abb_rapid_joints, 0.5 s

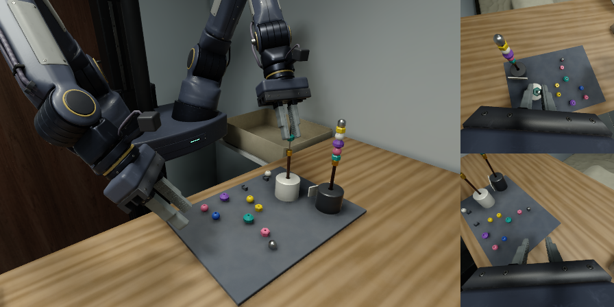R joints 12 32 -2 107 45 26 74, 529 -192 896, 42 50 -76, 77 -64 0, 34. L joints -18 25 -6 113 144 -17 19, 511 106 954, 48 -20 -85, -36 -93 1, 16. Torso joints 498. Base. Camera 875 -366 1189, -70 57 -44, 64 77 -2
T_ROB_R: MoveAbsJ [11.9,32.1,-1.8,106.8,45.3,26.1,73.5], vmax, fine, tool0;
T_ROB_R: g_MoveTo 33.9;
T_ROB_L: MoveAbsJ [-18.2,25.2,-5.8,113.4,144.2,-17.5,19.0], vmax, fine, tool0;
T_ROB_L: g_MoveTo 15.9;
Set_torso [497.7];
Set_base [0.0,0.0,0.0];

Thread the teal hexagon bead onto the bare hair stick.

T_ROB_L: MoveAbsJ [-19.1,28.3,-8.7,114.3,141.8,-13.1,21.4], vmax, fine, tool0;
T_ROB_L: g_MoveTo 33.8;
Set_base [0.1,0.0,0.0];
